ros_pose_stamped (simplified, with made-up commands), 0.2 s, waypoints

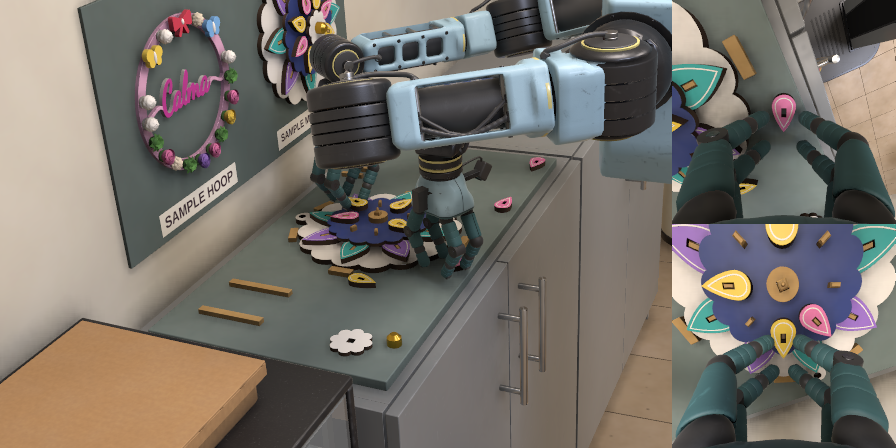R 547 -28 61, 0 3 -100, 40 92 2, 18, tips 18 -17 132, 19 17 131, -19 12 130, -19 -13 130. L 335 87 37, 0 1 -100, -90 43 0, 29, tips 18 22 131, 19 -23 131, -19 -23 131, -19 22 131. Base. Camera -179 1299 747, 44 -78 -44, -89 -45 -9
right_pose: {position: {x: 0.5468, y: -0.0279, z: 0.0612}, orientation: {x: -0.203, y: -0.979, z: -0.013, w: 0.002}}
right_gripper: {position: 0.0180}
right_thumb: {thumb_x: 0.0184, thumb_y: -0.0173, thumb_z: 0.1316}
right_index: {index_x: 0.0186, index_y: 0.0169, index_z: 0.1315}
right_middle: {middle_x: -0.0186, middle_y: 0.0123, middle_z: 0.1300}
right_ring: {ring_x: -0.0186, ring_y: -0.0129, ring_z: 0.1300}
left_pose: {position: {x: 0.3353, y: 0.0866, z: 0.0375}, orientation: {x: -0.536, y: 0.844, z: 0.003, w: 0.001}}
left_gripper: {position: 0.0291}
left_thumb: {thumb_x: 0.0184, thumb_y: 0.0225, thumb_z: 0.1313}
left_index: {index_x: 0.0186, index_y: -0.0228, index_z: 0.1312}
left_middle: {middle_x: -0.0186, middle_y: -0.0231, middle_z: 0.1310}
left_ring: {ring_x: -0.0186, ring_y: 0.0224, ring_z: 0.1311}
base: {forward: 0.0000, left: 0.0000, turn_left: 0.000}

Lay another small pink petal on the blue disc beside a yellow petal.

right_pose: {position: {x: 0.5465, y: -0.0279, z: 0.0546}, orientation: {x: -0.203, y: -0.979, z: -0.013, w: 0.002}}
right_gripper: {position: 0.0032}
right_thumb: {thumb_x: 0.0184, thumb_y: -0.0143, thumb_z: 0.1308}
right_index: {index_x: 0.0186, index_y: 0.0132, index_z: 0.1303}
right_middle: {middle_x: -0.0186, middle_y: 0.0128, middle_z: 0.1300}
right_ring: {ring_x: -0.0186, ring_y: -0.0130, ring_z: 0.1299}
left_pose: {position: {x: 0.3353, y: 0.0868, z: 0.0291}, orientation: {x: -0.537, y: 0.844, z: 0.002, w: 0.001}}
left_gripper: {position: 0.0270}
left_thumb: {thumb_x: 0.0184, thumb_y: 0.0195, thumb_z: 0.1313}
left_index: {index_x: 0.0186, index_y: -0.0198, index_z: 0.1312}
left_middle: {middle_x: -0.0186, middle_y: -0.0202, middle_z: 0.1310}
left_ring: {ring_x: -0.0186, ring_y: 0.0194, ring_z: 0.1311}
base: {forward: -0.0002, left: 0.0002, turn_left: 0.000}
